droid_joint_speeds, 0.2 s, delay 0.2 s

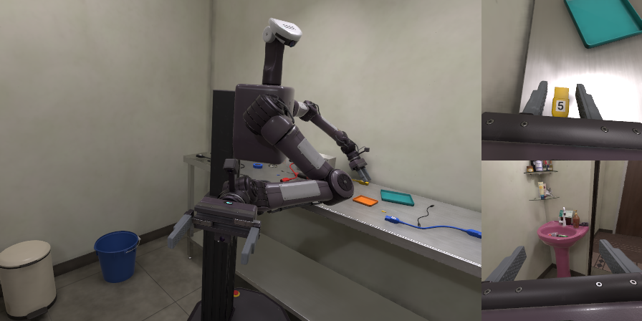R joints 52 -4 124 134 -40 -36 153, 82 -686 257, 2 -100 -7, -100 -2 2, 110. L joints 81 72 -123 53 -12 43 -109, 553 583 37, 56 -35 -75, -53 -85 0, 42. Torso joints 773. Base. Camera 218 -1055 506, -23 94 -26, 96 26 6

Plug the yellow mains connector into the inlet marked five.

[0.00, 0.00, 0.00, 0.00, 0.00, 0.00, -0.01, 0.00, -0.12, -0.08, 0.05, -0.09, 0.08, 0.00, 0.06, 0.62, 0.000, 0.000, 0.000, 0.00]
